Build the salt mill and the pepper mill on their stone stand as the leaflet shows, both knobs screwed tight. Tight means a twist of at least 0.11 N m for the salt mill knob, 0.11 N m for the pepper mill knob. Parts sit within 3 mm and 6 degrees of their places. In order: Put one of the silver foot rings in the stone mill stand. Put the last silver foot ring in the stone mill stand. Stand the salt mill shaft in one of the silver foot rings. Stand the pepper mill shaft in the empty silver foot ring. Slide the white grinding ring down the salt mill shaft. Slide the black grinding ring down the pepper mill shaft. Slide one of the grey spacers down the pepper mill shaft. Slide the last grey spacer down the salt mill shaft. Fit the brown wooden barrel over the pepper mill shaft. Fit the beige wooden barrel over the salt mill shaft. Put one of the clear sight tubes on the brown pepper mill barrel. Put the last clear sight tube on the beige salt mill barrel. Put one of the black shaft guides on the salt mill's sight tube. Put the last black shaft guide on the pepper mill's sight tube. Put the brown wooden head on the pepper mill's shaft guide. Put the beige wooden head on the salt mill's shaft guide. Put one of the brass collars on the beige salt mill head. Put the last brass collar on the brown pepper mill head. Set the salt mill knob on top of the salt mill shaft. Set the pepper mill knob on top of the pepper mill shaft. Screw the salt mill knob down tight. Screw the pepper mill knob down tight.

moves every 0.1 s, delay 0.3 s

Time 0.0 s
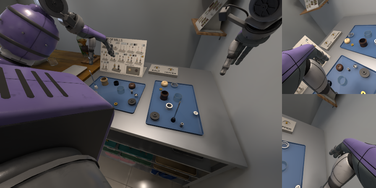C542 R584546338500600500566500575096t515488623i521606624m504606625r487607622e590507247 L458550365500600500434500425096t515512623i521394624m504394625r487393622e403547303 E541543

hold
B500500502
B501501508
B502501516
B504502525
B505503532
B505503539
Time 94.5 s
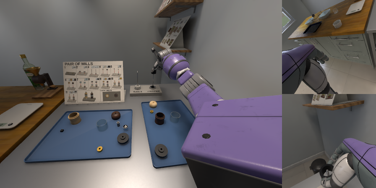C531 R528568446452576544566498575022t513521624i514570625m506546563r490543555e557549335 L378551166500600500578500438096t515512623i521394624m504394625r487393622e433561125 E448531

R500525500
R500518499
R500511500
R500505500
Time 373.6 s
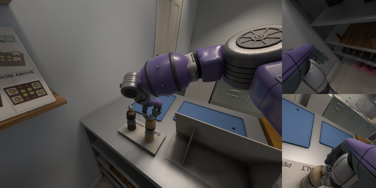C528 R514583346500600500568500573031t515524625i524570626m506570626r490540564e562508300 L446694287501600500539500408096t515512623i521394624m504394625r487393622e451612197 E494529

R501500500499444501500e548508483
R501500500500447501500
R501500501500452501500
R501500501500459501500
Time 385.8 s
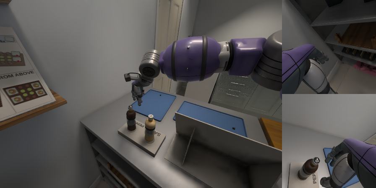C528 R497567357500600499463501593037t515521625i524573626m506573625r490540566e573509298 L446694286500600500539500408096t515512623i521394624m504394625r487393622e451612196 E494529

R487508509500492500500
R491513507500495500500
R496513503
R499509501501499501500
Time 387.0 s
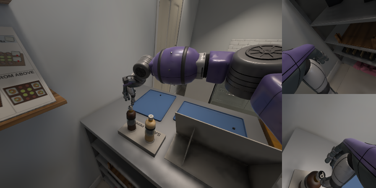C528 R488573364500600500444500583037t515521625i524573626m506572625r490540566e564516303 L446694286501600500539500408096t515512623i521394624m504394625r487393622e451612196 E494529

R500517500
R500514499e498503501
R500510500
R500505500
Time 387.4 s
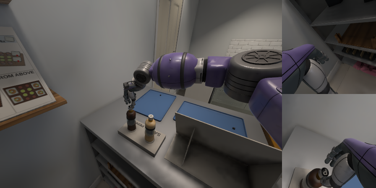C528 R488579364500600499444500583034t515522625i524571626m506572625r490540566e565519303 L446694286501600500539500408096t515512623i521394624m504394625r487393622e451612196 E494529

R500504500
hold
hold
hold
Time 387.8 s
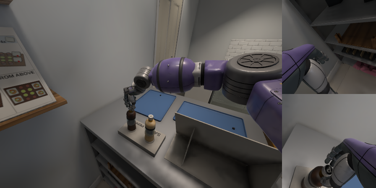C528 R488582364500600500444500583034t515522625i524571626m506572625r490540566e564520304 L446694286501600500539500408096t515512623i521394624m504394625r487393622e451612197 E494529

Rt500506500i500493500m500495500
Rt500511500m500489500
Ri500493500
R500500500500501500500t500505500i500494500m500495500
Rt500503499i499497499m500499499
R500500500500502499500t500509497i499495498m500497498r500500498
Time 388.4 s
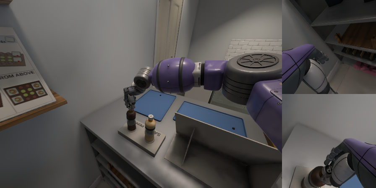C528 R488583364500600500444500583020t515529625i524565626m507564626r490540566e564520304 L446694287501600500539500408096t515512623i521394624m504394625r487393622e451612197 E494529

R500500500500510500500t501514495i499494497m499494497r500500497
R500500500500522500500t501511497i499495498m500496498
R499500500500537500500r500500497
R499500500500548500500m500496498r500500497e462486500
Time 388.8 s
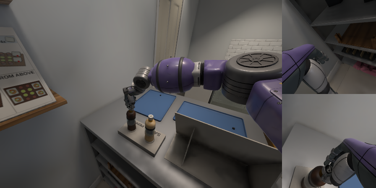C528 R488583364500600499450500587019t514530624i524563625m506564625r490541564e563519304 L446694286501600500539500408096t515512623i521394624m504394625r487393622e451612197 E494529

R500500501500555499500t502511497i499494499m499495498
R500499500500556499500t503513496i499493498m499494498r500500497
R499499499501542499500
R499500499501525499500r500501497
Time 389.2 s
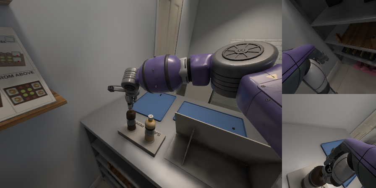C528 R488583364499600499503501600018t514530624i524563625m506564625r490541561e554515304 L446694286500600500539500408096t515512623i521394624m504394625r487393622e451612197 E494529

R500500500500518499500t502511497i499494498m500495498
R500499500500517500500t502510498m500496499r500501498
R500499500500517500500t502509498i499495499r500501498
R500500500500517500500e483516500
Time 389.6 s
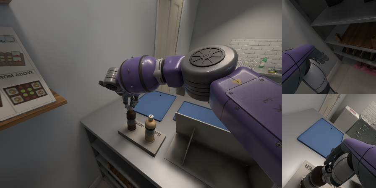C528 R488582364500600500558500582018t515530624i524563625m506563625r490541558e536518303 L446694286501600500539500408096t515512623i521394624m504394625r487393622e451612196 E494529

R499499500500524500500r500501499e476526498
R499499501500530500500e462532493
R500500500500527499500
R501501499500519499500t502511497i499494498m500495498
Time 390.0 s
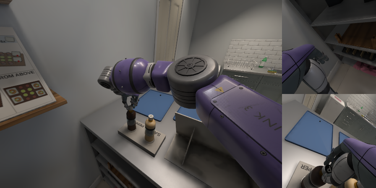C528 R488582364499600500579501561019t515530624i524564626m506564625r490542556e528525302 L446694286500600500539500408096t515512623i521394624m504394625r487393622e451612196 E494529

R501501499500511500500t502509497m500496498
hold
hold
hold
